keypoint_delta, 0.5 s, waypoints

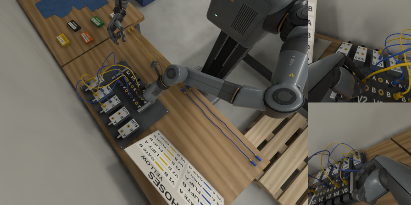R -212 601 577, 39 47 -79, -92 22 -32, 10, tips 17 28 124, 25 65 125, 6 44 75, -13 40 67. L -97 654 298, -56 71 43, 40 -22 89, 0, tips 16 -36 123, 24 -58 124, 6 -45 63, -14 -42 56. Base. Camera 754, -4 94 34, 100 5 0

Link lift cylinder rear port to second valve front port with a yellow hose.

Rt501500500i500500501m500500500r500500500 L477516508507502506508504507t505481493i498518491m500500500r500500500 B500500500
